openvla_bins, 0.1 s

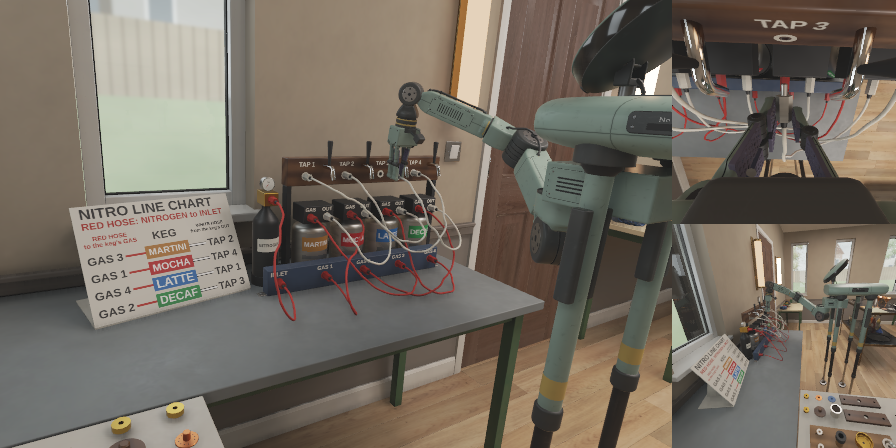R 195 -162 1391, -12 92 36, 85 -9 52, 19. Base. Camera 1271, 5 -97 -25

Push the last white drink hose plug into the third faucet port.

125 127 132 128 129 128 1 128 128 128
